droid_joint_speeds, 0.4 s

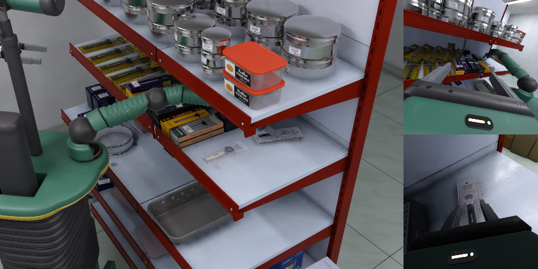R joints 58 71 -44 38 59 37 156, 332 -948 437, 26 -67 -69, -93 -36 0, 52. L joints 49 9 25 116 73 94 56, 430 95 684, 18 -97 -15, -98 -19 2, 110. Torso joints 706. Base. Camera -1471 -877 1709, 80 11 -59, 13 -99 0

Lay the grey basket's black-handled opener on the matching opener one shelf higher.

[0.59, -0.23, 0.80, 0.33, 0.54, -0.01, -1.51, 0.53, 0.00, 0.00, 0.00, 0.00, 0.00, 0.00, 0.00, 0.00, 0.000, 0.000, 0.000, 0.000]
